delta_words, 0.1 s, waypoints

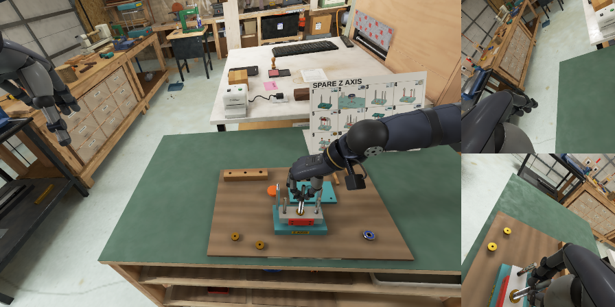R 131 480 364, 1 100 0, -93 1 36, 3, tips 15 38 124, 23 55 125, 6 56 126, -10 42 56, -22 42 51. L -287 149 300, 0 100 0, 44 0 -90, 96, tips 15 12 123, 21 -106 124, 4 -106 125, -13 -107 122, -28 -104 102. Base. Camera 646, -9 64 76, 99 13 0

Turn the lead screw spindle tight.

R left 2 tipaway 1 cw 45 close 3t501508498i499495498m500496498r501499501l501500500 L left 1 near 1 B500500501
